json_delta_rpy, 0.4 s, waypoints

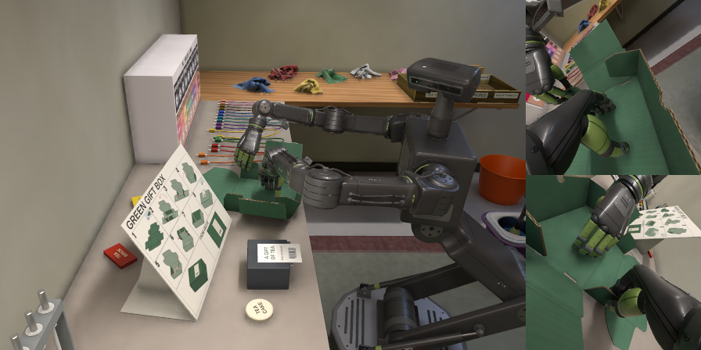R 633 -110 54, 24 0 -97, -1 100 0, 0, tips 15 37 125, 21 53 126, 4 52 126, -13 51 122, -28 53 110. L 505 -6 17, 1 0 -100, -28 96 -1, 69, tips 16 -4 124, 21 -87 125, 4 -89 125, -13 -89 121, -27 -91 108. Base. Camera 295 1264 804, 17 -86 -49, -98 -21 2

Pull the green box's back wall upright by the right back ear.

{"right": {"position": {"x": -19.8, "y": -3.7, "z": 13.2}, "rotation": {"roll": -0.2, "pitch": -4.4, "yaw": -0.1}, "thumb": {"thumb_x": 2.0, "thumb_y": 16.6, "thumb_z": -6.5}, "index": {"index_x": -0.9, "index_y": -9.1, "index_z": -4.1}, "middle": {"middle_x": 1.1, "middle_y": -3.1, "middle_z": -2.4}, "ring": {"ring_x": 0.0, "ring_y": -4.3, "ring_z": 0.1}, "little": {"little_x": 0.0, "little_y": -4.3, "little_z": 0.0}}, "left": {"position": {"x": -1.3, "y": 2.8, "z": -15.0}, "rotation": {"roll": 0.9, "pitch": 0.5, "yaw": -0.1}, "thumb": {"thumb_x": -0.9, "thumb_y": -2.0, "thumb_z": -0.1}, "index": {"index_x": 0.1, "index_y": -1.4, "index_z": 0.7}, "middle": {"middle_x": -0.2, "middle_y": -0.1, "middle_z": 0.2}, "ring": {"ring_x": 0.0, "ring_y": -0.2, "ring_z": 0.0}, "little": {"little_x": 0.0, "little_y": -0.1, "little_z": 0.0}}, "base": {"forward": 0.0, "left": 0.1, "turn_left": 0.0}}
